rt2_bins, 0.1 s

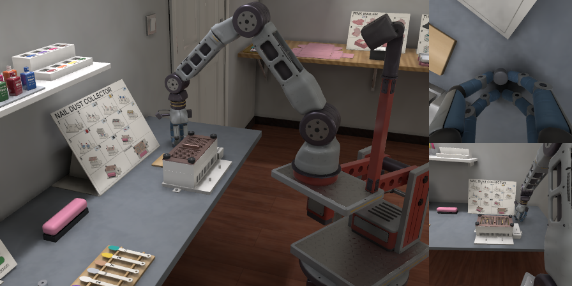R 599 -468 796, 0 0 -100, -37 -93 0, 21, tips 18 -18 146, 18 19 146, -18 9 143, -18 -8 143. Base. Camera 1489 954 1530, -55 -73 -40, -80 60 0

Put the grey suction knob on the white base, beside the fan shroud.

0 127 128 134 128 128 130 243 128 128 128 128 128 128 128 128 128 128 128 128 128 128 128
